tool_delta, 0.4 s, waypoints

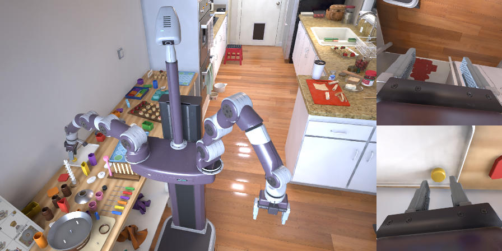R -826 1102 1258, -26 96 -1, 3 0 -100, 43. L 271 860 585, 0 100 0, 97 0 -23, 94. Base. Camera 1154, -3 58 82, 100 5 0

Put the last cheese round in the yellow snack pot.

R507500525500500500500 L499500500 B500500500
